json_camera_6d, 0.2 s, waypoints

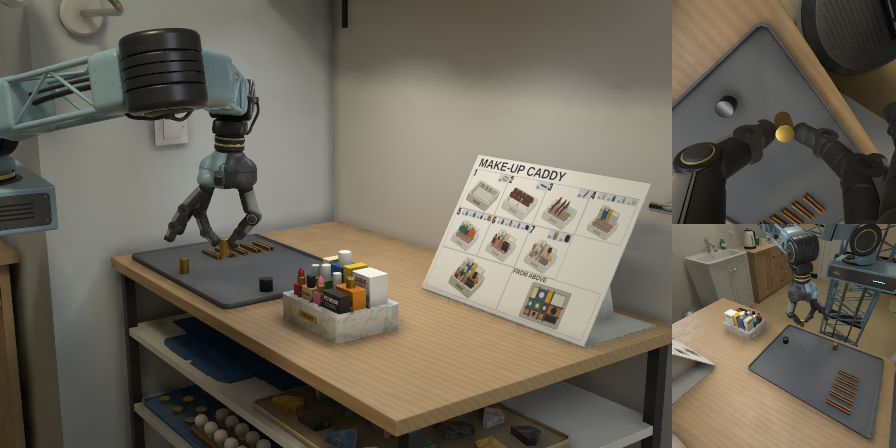R -224 25 1792, -8 97 24, -99 -11 10, 16, tips 0 -20 176, 30 103 172, 0 19 178, -30 103 172. Camera 544, -1 -97 -22
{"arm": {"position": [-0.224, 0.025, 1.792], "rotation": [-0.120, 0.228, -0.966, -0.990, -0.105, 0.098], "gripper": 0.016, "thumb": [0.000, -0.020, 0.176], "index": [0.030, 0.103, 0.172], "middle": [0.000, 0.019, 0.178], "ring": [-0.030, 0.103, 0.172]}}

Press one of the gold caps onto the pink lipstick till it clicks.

{"arm": {"position": [-0.184, 0.026, 1.746], "rotation": [-0.198, 0.218, -0.956, -0.977, -0.121, 0.174], "gripper": 0.001, "thumb": [0.000, -0.016, 0.174], "index": [0.030, 0.103, 0.172], "middle": [0.000, 0.012, 0.176], "ring": [-0.030, 0.103, 0.172]}}
